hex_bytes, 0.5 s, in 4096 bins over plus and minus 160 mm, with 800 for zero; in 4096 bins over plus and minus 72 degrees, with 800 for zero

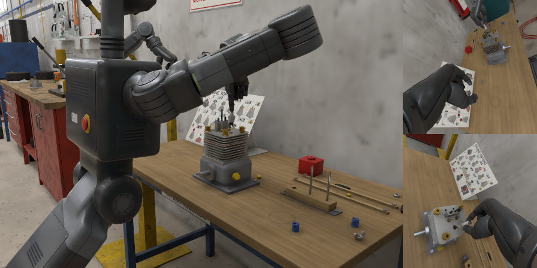R 103 195 1148, 1 100 -1, 15 1 99, 1, tips 15 35 124, 16 56 126, 6 45 63, -10 43 56, -22 42 51. L -147 120 1462, 0 100 -1, -92 0 39, 15, tips 15 -26 124, 15 -68 125, 7 -43 74, -10 -40 66, -22 -39 60. Base. Camera 1233, 0 24 97, 100 1 0

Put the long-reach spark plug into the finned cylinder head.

8097FE8718008017F7FFF81A8067F48008008008008008008008008008008008007FF801800800800800D97800800800800800800800800800800800800800800800800800800
